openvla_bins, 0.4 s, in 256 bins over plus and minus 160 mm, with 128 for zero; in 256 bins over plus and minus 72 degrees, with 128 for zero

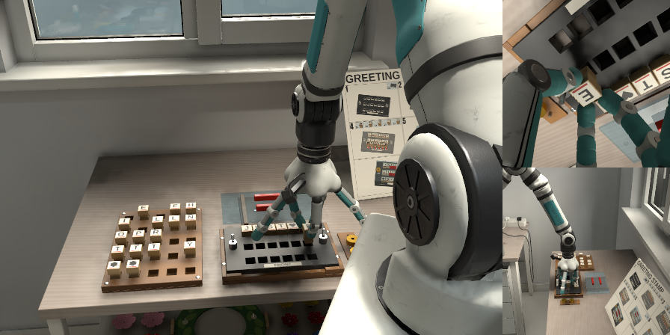R 112 111 934, 1 88 48, -9 -48 87, 22, tips 0 -20 147, 106 -34 135, 12 15 147, -11 15 147, -105 -34 135. Base. Camera 1350, -1 -88 -48

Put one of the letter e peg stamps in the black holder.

128 130 128 128 129 129 13 128 128 128 128 128 128 128 128 128 128 128 128 128 128 128 128 128 128
